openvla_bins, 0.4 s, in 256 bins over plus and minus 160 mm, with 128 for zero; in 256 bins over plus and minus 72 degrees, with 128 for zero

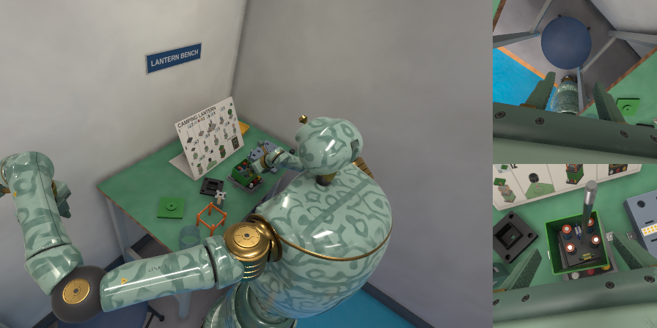R 17 13 1187, -56 18 81, 66 -50 56, 110. L -508 162 670, -20 71 68, 13 -66 74, 58. Base. Camera 923, 20 -71 -67

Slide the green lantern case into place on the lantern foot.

127 130 130 128 128 128 255 128 128 128 128 128 128 135 128 128 128
